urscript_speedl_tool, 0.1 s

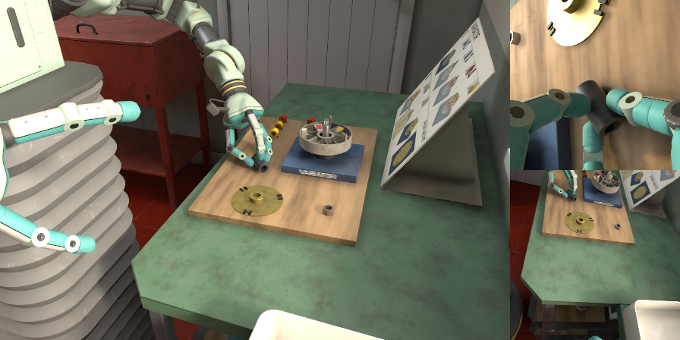R -183 208 362, 48 45 75, 78 18 -60, 142, tips 0 -82 147, 71 41 147, -71 41 147. L -6 464 808, 31 66 -68, -93 37 -6, 19, tips 0 19 145, 11 -7 143, -16 -11 145. Base. Camera 1323, -1 52 85, 100 3 0

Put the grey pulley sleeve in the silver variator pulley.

speedl(in_tool([0.000, 0.000, 0.000, 0.00, 0.00, 0.00]), a=5) # right
rq_move(0) # right
set_thumb([0.000, 0.000, 0.000]) # right
set_index([0.000, 0.000, 0.000]) # right
set_middle([0.000, 0.000, 0.000]) # right
speedl(in_tool([0.008, -0.009, -0.014, 0.00, 0.00, 0.00]), a=5) # left
rq_move(248) # left
set_thumb([0.000, 0.000, 0.000]) # left
set_index([0.000, 0.000, 0.000]) # left
set_middle([0.000, 0.000, 0.000]) # left
set_base([0.000, 0.000, 0.00])
